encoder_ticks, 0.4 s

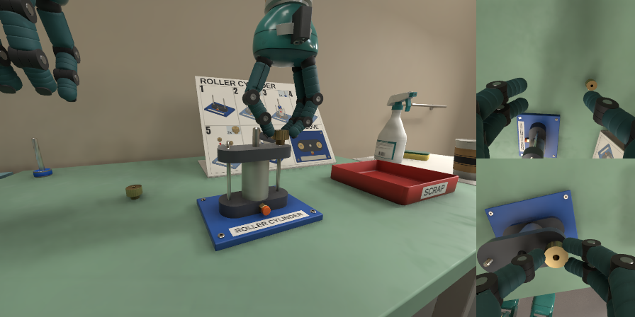R joints 127 53 -85 103 109 -85 152, 460 -55 131, 0 0 -100, 26 -97 0, 17, tips 0 -19 145, 12 15 146, -12 16 146. L joints 136 84 -89 124 -62 89 92, 385 207 181, -1 1 -100, 91 41 0, 57, tips 0 38 145, 12 -37 146, -12 -36 146. Torso joints 411. Base. Head 1 13. Camera 193 2 143, 97 2 -22, 2 -100 0
3494,2649,1085,3224,3288,1082,3772,17,0,-19,145,12,15,146,-12,16,146,3598,3001,1033,3464,1338,3061,3096,57,0,38,145,12,-37,146,-12,-36,146,411,0,0,2048,2064,2194

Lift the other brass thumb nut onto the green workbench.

3454,2647,1140,3228,3259,1049,3363,0,0,-4,140,12,6,143,-12,7,143,3598,3001,1033,3464,1339,3061,3096,57,0,38,145,12,-37,146,-12,-36,146,411,0,0,2048,2064,2194
